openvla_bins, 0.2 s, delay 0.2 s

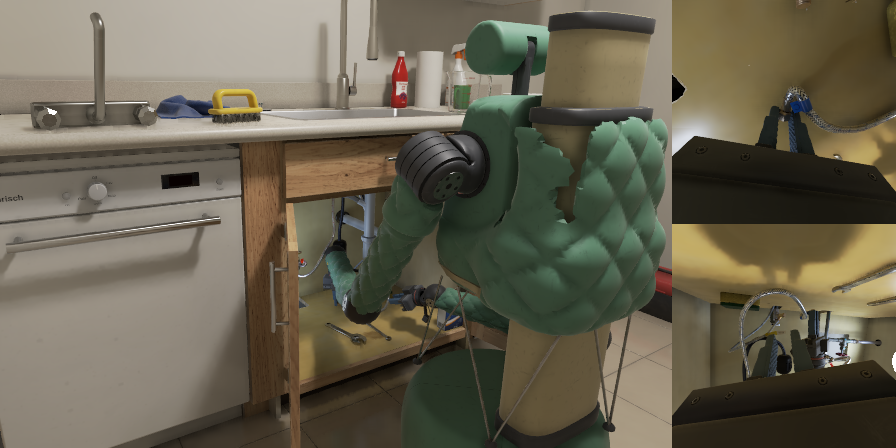R 227 293 1917, -63 17 76, -63 46 -62, 20. L 14 323 2023, 7 94 34, 97 1 -25, 15. Base. Camera 906, 1 -96 -28

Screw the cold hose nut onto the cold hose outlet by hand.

128 128 128 128 128 128 46 127 125 127 125 165 148 1 128 128 128
